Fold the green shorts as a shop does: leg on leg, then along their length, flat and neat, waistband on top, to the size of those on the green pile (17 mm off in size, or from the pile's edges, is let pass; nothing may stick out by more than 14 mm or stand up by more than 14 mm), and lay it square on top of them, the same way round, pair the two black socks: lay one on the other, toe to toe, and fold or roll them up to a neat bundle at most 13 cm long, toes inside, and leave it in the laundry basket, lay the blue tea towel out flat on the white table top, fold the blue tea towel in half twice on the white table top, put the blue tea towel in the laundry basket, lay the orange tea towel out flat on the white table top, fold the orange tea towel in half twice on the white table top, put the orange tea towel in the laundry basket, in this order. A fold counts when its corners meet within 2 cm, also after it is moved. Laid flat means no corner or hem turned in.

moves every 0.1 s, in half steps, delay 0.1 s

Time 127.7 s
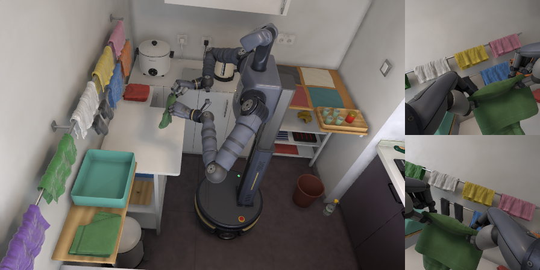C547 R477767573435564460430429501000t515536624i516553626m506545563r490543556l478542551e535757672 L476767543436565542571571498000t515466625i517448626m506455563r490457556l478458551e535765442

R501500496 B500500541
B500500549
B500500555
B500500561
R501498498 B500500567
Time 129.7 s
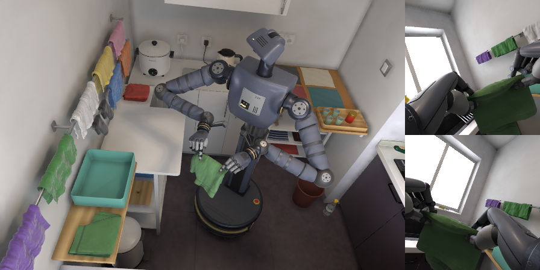C547 R518767463500564424463429440000t517535625i516553626m506545563r490543556l478542551e464757566 L543767448431565468538571560000t512465624i517448626m506455563r490457556l478458551e660764445

B500500545
B500500537
B500500530
R497500503 L498498501 B500500522
B500500513
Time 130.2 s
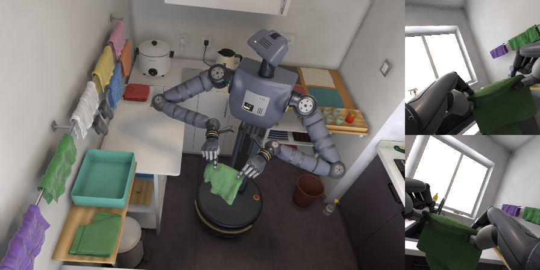C547 R534767453512564425473429435000t517535625i516553626m506545563r490543556l478542551e464757545 L561767441437565457528571565000t512465624i517448626m506455563r490457556l478458551e676764457

L498500501
R498498501500502500500
hold
hold
R502500501
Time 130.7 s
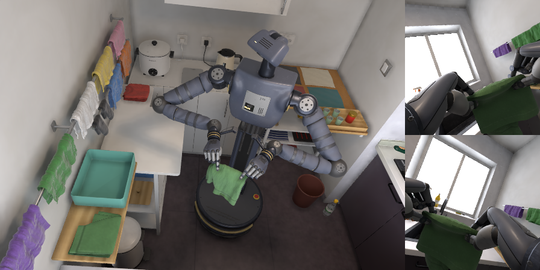C547 R536767452513564425474429435000t517535625i516553626m506545563r490543556l478542551e464757542 L563767440438565456527571566000t512465624i517448626m506455563r490457556l478458551e678765459

hold
hold
hold
hold
hold
hold
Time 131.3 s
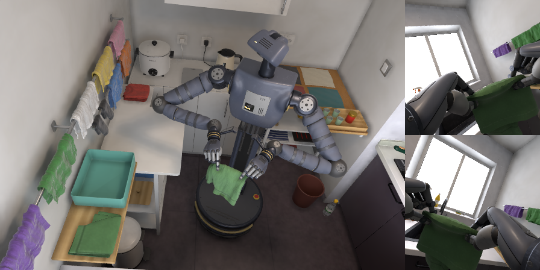C547 R536767452513564425474429435000t517535625i516553626m506545563r490543556l478542551e464757542 L563767440438565456527571566000t512465624i517448626m506455563r490457556l478458551e678765459

hold
hold
hold
hold
hold
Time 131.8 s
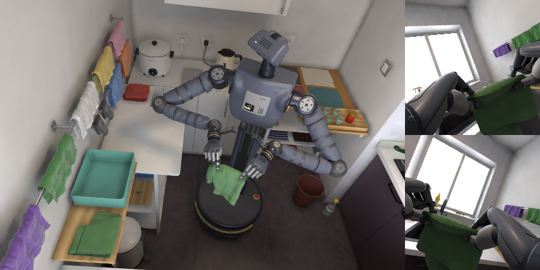C547 R536767452513564425474429435000t517535625i516553626m506545563r490543556l478542551e464757542 L563767440438565456527571566000t512465624i517448626m506455563r490457556l478458551e678765459

hold
hold
hold
hold
B504500500
B511500500
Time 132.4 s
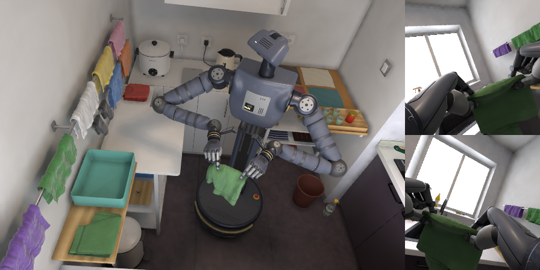C547 R536767452513564425474429435000t517535625i516553626m506545563r490543556l478542551e464757542 L563767440438565456527571566000t512465624i517448626m506455563r490457556l478458551e678765459

B521500500
B531500500
B540500500
B547500500
B554500499
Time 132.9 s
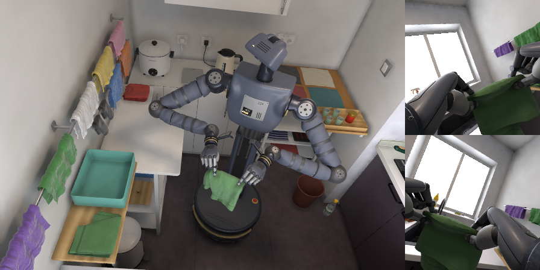C547 R531767440513564425474429435000t517535625i516553626m506545563r490543556l478542551e459757530 L558767429438565456527571565000t512465624i517448626m506455563r490457556l478458551e673765447

B560500499
B564500499
B568500500
B570500500
B570500500
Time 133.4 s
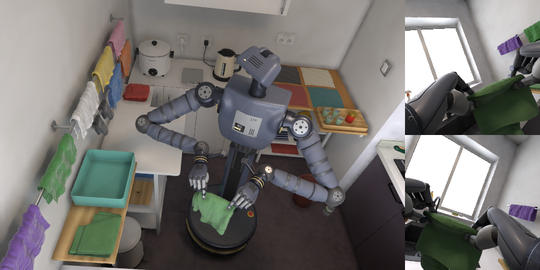C547 R518767411513564425473429435000t517535625i516553626m506545563r490543556l478542551e446757501 L545767399438565456527571565000t512465624i517448626m506455563r490457556l478458551e660765417

B569500499
B567500499
B563500500
B558500500
B552500500
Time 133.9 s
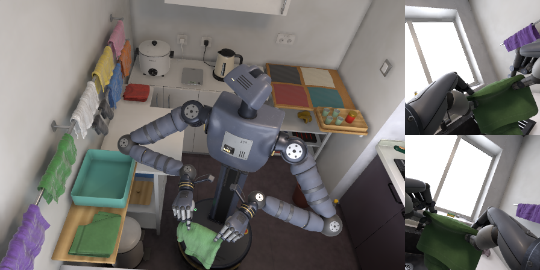C547 R503767377513565425473429435000t517535625i516553626m506545563r490543556l478542551e432757468 L531767365438565456527570566000t512465624i517448626m506455563r490457556l478458551e646765384

B545500500
B537500500
B529500500
B519500499
B509500499
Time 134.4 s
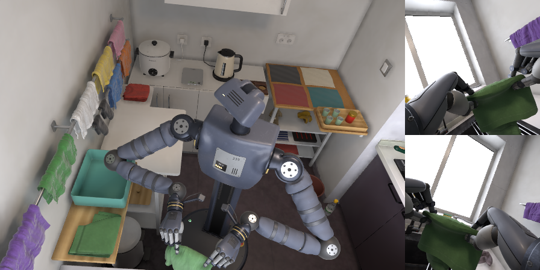C547 R495767357513565425473429435000t517535625i516553626m506545563r490543556l478542551e423757447 L522767345438565456527570566000t512465624i517448626m506455563r490457556l478458551e637765363

B502500496
B500500488
B500500476
L496500499 B500500464
R494502498 L494502498 B500500453
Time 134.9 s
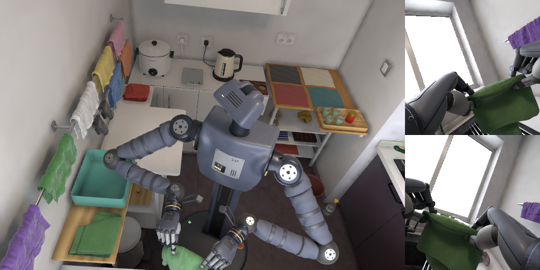C547 R490767357510564424471429436000t517535625i516553626m506545563r490543556l478542551e422757449 L517767344436565458529571564000t512465624i517448626m506455563r490457556l478458551e632765358

L496500501 B500500444
B500500436
R501498504 B500500430
B500500425
B500500422
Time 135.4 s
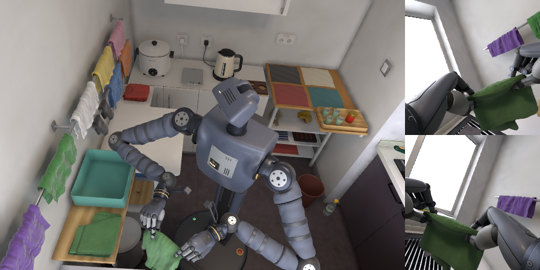C547 R470767372494564424458429443000t517535625i516553626m506545563r490543556l478542551e423757478 L493767354429565473543571557000t512465624i517448626m506455563r490457556l478458551e609765343

B500500420
R499498502 L499500502 B500500420
B500500423
B500500427
B500500433
